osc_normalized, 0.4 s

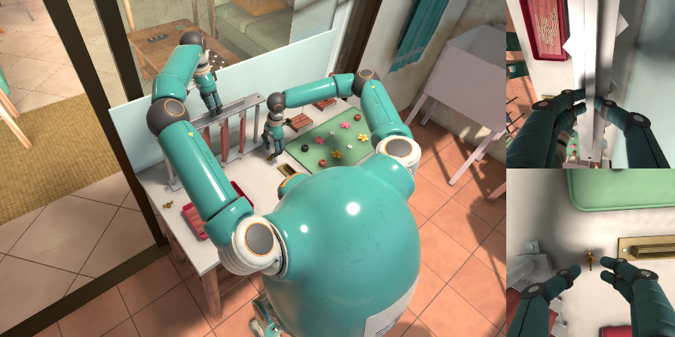R 464 -157 875, -3 0 -100, -100 -8 3, 27, tips 0 -23 145, 12 22 147, -12 22 147. L 558 49 1097, -11 -14 -98, 99 3 -12, 6, tips 0 11 145, 12 -12 146, -12 -11 147. Base. Camera -167 390 1746, 52 -38 -77, -54 -84 5

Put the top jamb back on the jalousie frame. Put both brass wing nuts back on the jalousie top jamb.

[0.000, 0.000, 0.000, 0.000, 0.000, 0.000, 0.56, 0.000, 0.000, 0.000, 0.000, 0.000, 0.000, 0.000, 0.000, 0.000, -0.004, 0.002, -0.040, 0.004, -0.019, 0.000, 1.00, 0.000, 0.000, 0.000, 0.000, 0.000, 0.000, 0.000, 0.000, 0.000, 0.000, 0.000, 0.000]
